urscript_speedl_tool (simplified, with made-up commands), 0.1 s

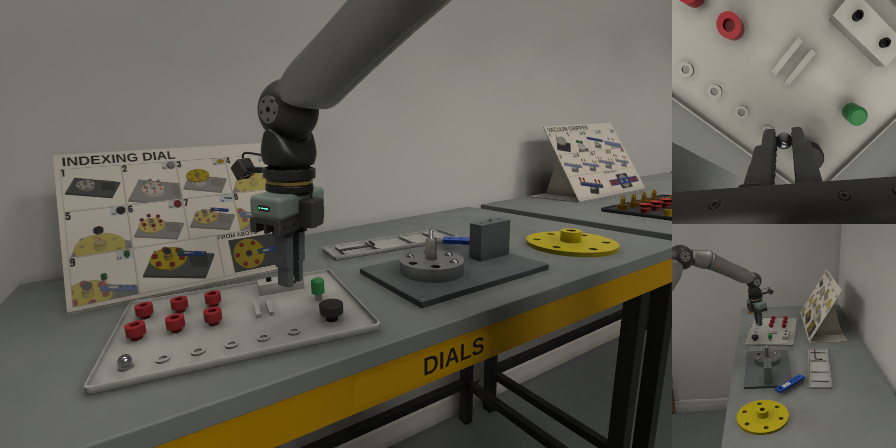R -75 181 503, -8 100 3, 46 1 89, 14. Camera 260, -1 22 98, 100 6 0

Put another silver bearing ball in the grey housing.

speedl(in_tool([-0.142, 0.216, -0.008, -0.05, -0.10, 0.34]), a=5)
rq_move(255)
